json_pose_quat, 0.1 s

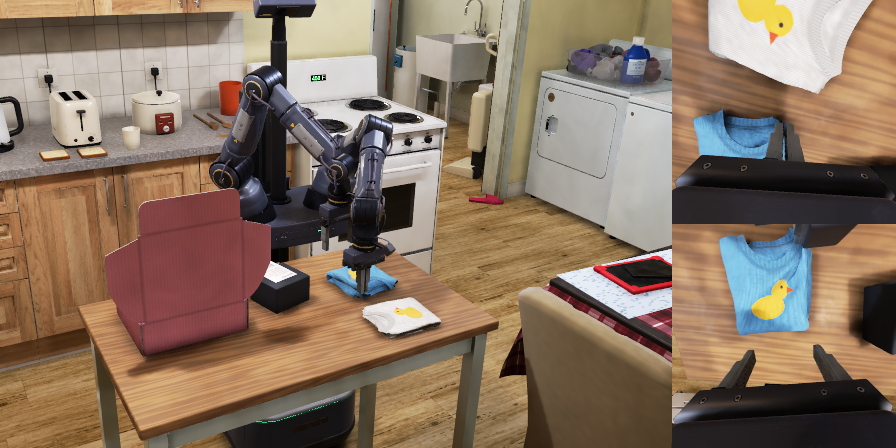R 421 -23 102, 0 0 -100, 16 -99 0, 83. L 586 -39 36, 0 0 -100, 16 -99 0, 3. Base. Camera 2046 -980 943, -80 47 -38, 49 87 3
{"right": {"position": [0.421, -0.023, 0.102], "rotation": [0.001, -0.997, -0.080, 0.002], "gripper": 0.083}, "left": {"position": [0.586, -0.039, 0.036], "rotation": [0.000, -0.997, -0.080, -0.002], "gripper": 0.003}, "base": [0.000, 0.000, 0.000]}

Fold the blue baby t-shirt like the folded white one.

{"left": {"position": [0.586, -0.042, 0.034], "rotation": [0.001, -0.997, -0.079, -0.002], "gripper": 0.006}}
